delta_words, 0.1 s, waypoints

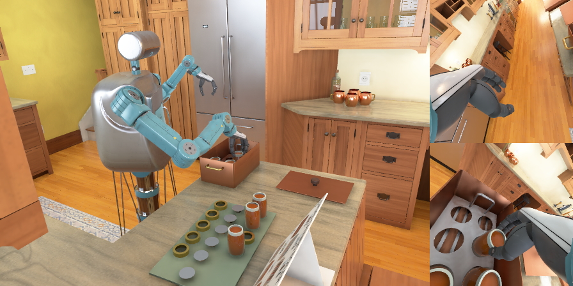R 86 618 1460, 0 100 -1, 81 0 58, 40, tips 15 18 125, 24 72 125, 7 72 126. L -64 413 1937, 0 100 0, -99 0 -14, 44, tips 15 -18 124, 24 -76 125, 6 -76 126. Base. Camera 735, -2 36 93, 100 5 0

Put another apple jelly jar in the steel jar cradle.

R left 1 down 14 tipaway 1 close 14t503534490i498483495m499483494 L right 0 tipaway 0 open 1t500500500i500500500 B500500500
